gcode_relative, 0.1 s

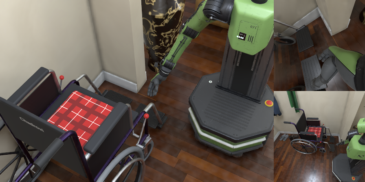R 161 -470 228, 86 18 -48, -27 -64 -72, 74, tips 15 2 124, 21 91 125, 4 91 125, -13 92 121. Camera 1314 212 1887, -52 -36 -77, -50 86 -6

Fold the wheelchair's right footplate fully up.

G91 G1 X0.0 Y-0.1 Z-9.3 A0.0 B0.0 C0.0 S74.5
